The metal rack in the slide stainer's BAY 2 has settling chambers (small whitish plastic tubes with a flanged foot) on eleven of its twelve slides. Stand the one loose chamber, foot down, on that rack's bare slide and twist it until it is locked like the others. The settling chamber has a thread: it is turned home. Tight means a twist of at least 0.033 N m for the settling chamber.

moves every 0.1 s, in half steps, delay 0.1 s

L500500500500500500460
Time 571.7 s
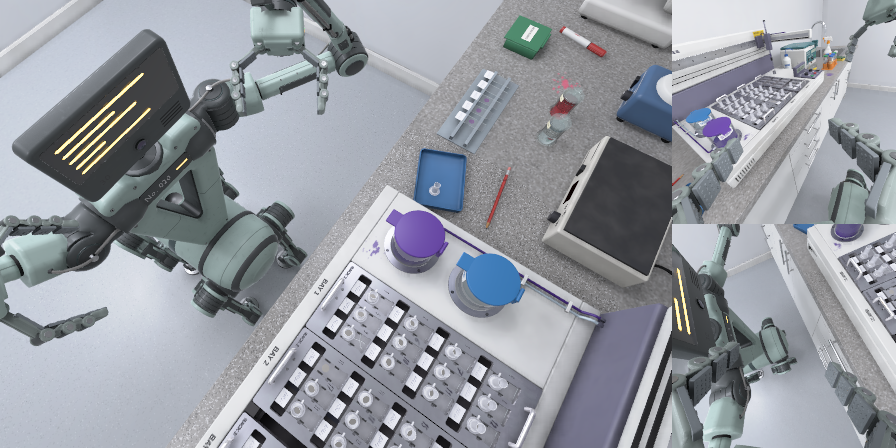C568 R411617281534586539538525411116e321615254 L475616346504537407400495494116e503667433

L508504501500498500460
L521510504502496500460
L537518508504492502500
L556526511506484501460
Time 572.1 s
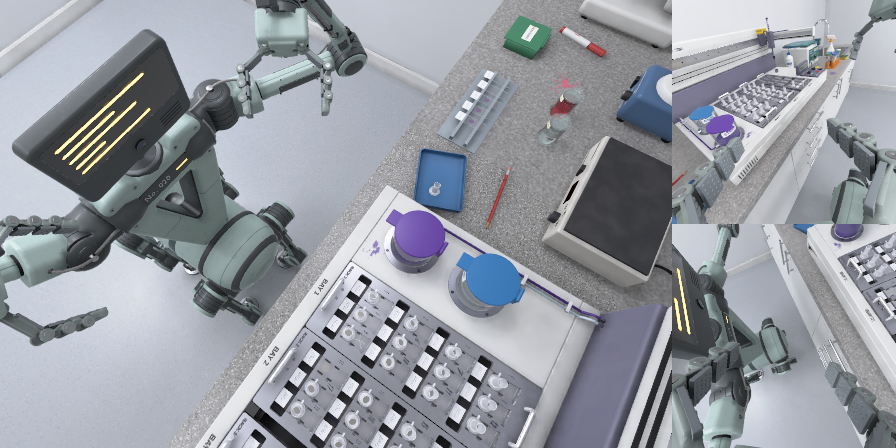C568 R411617281534586539538525411116e321615254 L479618347507538408401495491103e502670435

L572536514506478501460
L584542514508476501460
L588546516508474503468
L588548516510474503500
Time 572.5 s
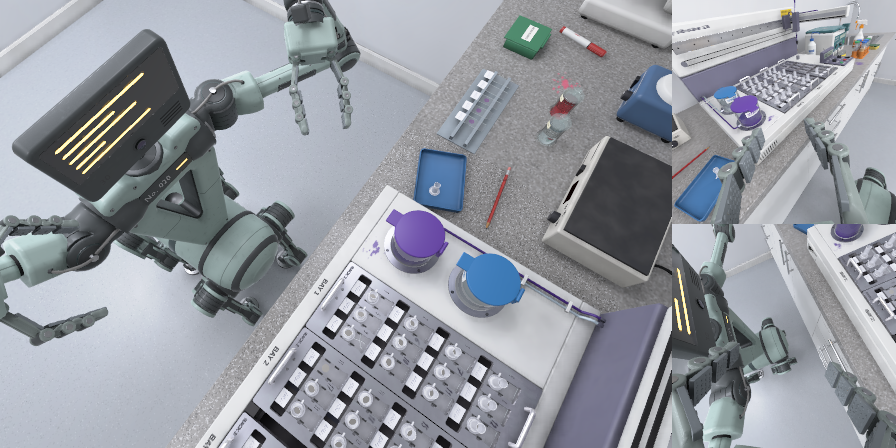C568 R411617281534586539538525411116e321615254 L497627350522543412404494473046e497675444

L588550516510474501500
L590552513510472501500
L588552512510472503500
L584554510510472503500
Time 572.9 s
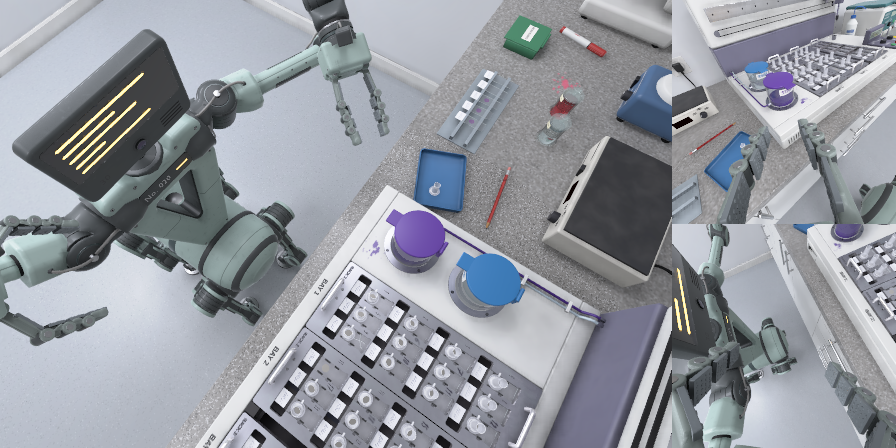C568 R411617281534586539538525411116e321615254 L514637353535549420410495457044e493677450

L584558508508472501500
L581560506508472501500
L577564503510474501500
L570564498508474501500
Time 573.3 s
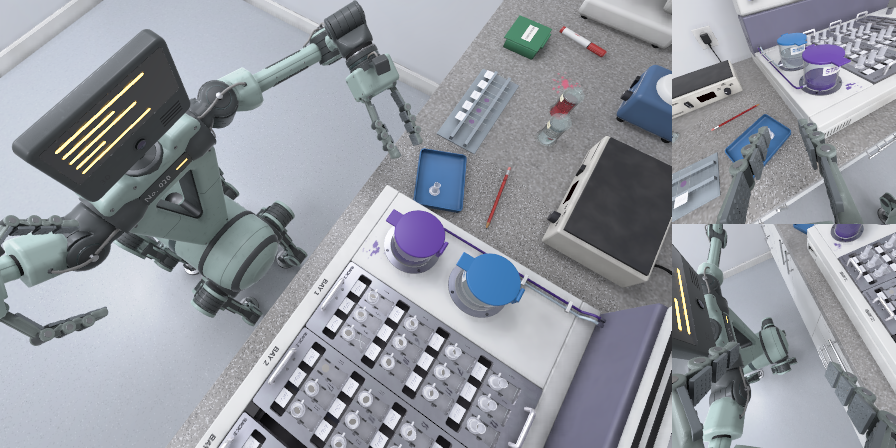C568 R411617281534586539538525411116e321615254 L534652354551556434422498438044e490679453

L558562495506478501500
L543554493506484501500
L529542490504490502500
L517530490
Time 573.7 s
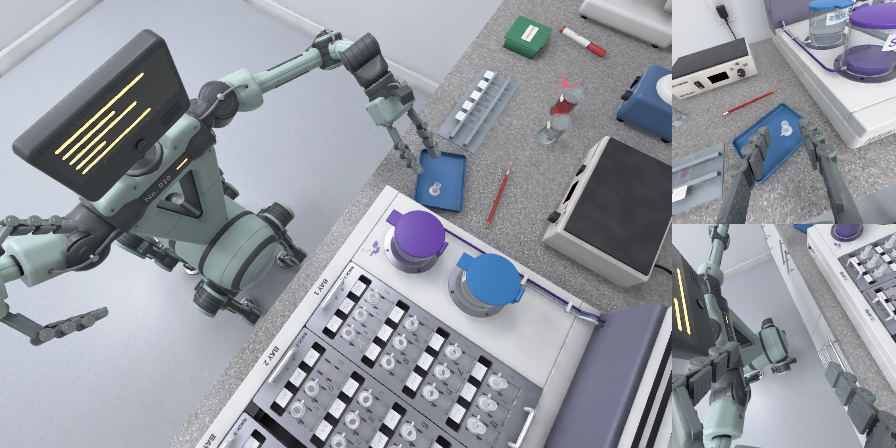C568 R411617281534586539538525411116e321615254 L544663353557559443430500429044e491681451

L507518493
hold
hold
L500500500
L505508495
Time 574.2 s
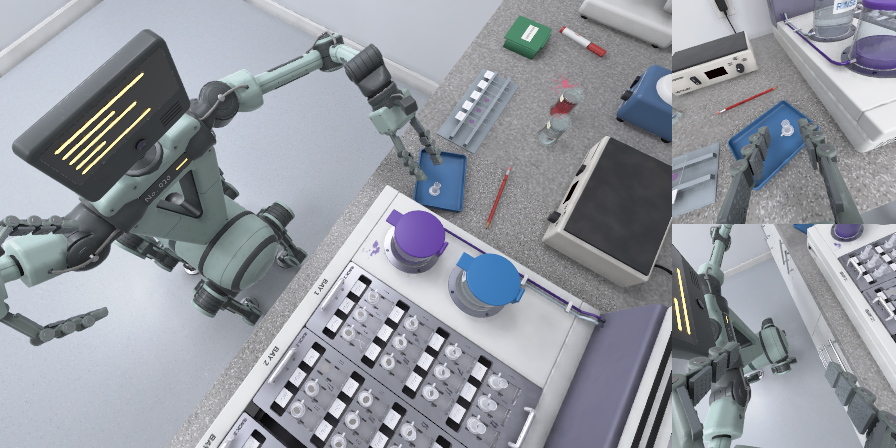C568 R411617281534586539538525411116e321615254 L545666352558559444430500428044e491682451

L511516489
L514524482
L516528480
L518528482
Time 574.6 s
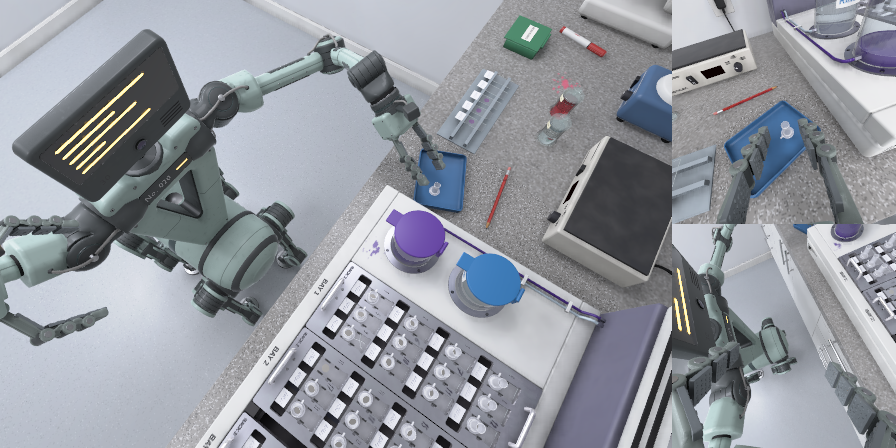C568 R411617281534586539538525411116e321615254 L548670349558559444430500428044e493685449

L514522484
L511516489
L507512493
hold
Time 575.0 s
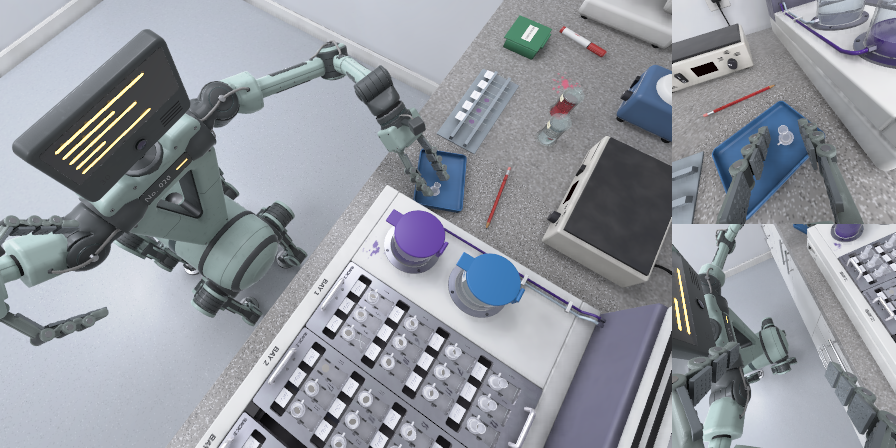C568 R411617281534586539538525411116e321615254 L551675346558559444430500428044e493687447

L500502498
L500500500500500498466
L500500500
hold
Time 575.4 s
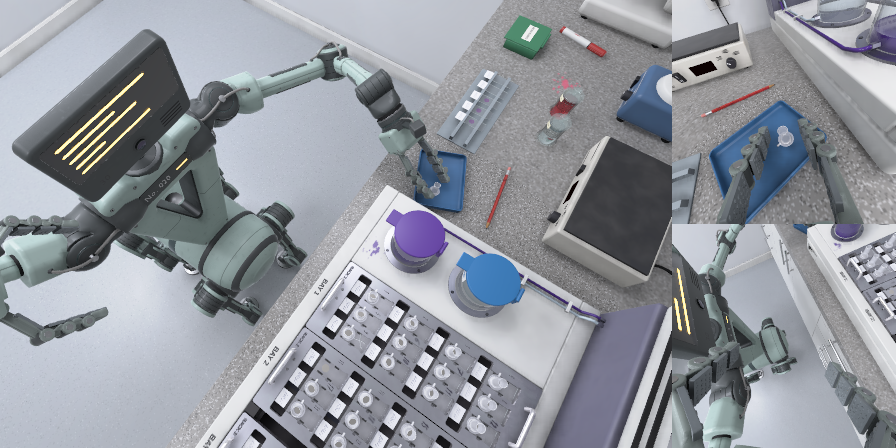C568 R411617281534586539538525411116e321615254 L551675346558559444430500428044e493687447

hold
hold
hold
hold
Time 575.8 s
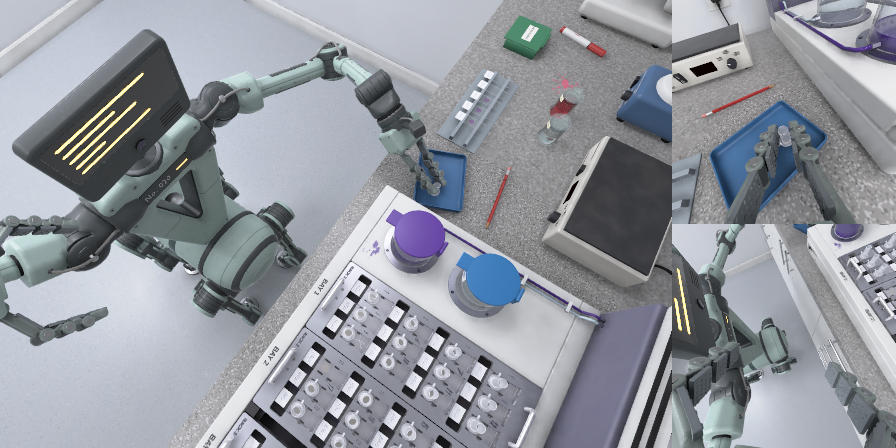C568 R411617281534586539538525411116e321615254 L551675346558559444430500428014e493687447

hold
L500500500500500500495
hold
hold
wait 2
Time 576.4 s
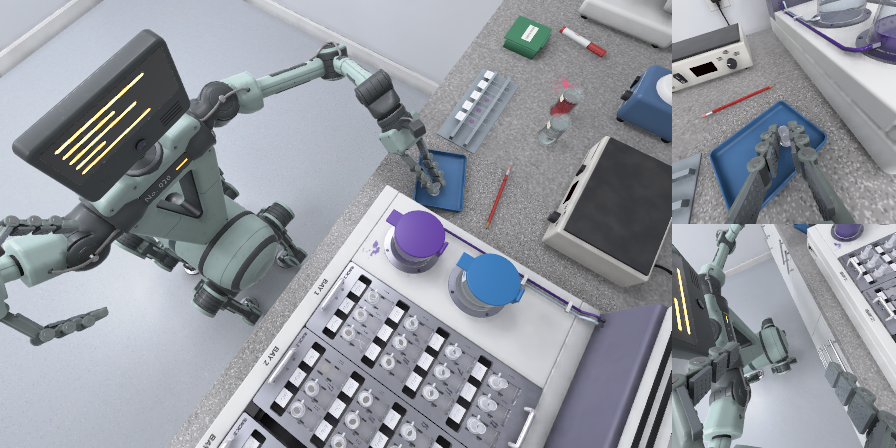C568 R411617281534586539538525411116e321615254 L551675346558559444430500428014e493687447

hold
L500486500
L498468500
L492444501
L486426500
L473414497500498500500
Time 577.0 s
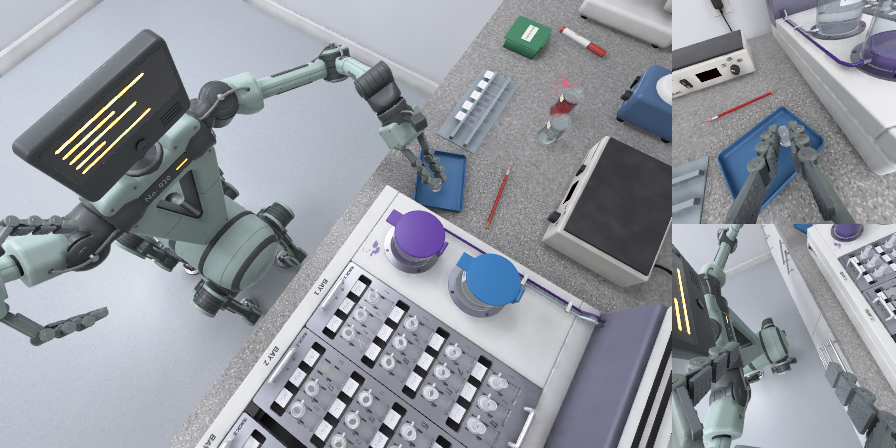C568 R411617281534586539538525411116e321615254 L550666346558559444430500428014e497685441

L459410495
L442418491500494500500
L429432480500492500500
L421448465500490500500e524442451
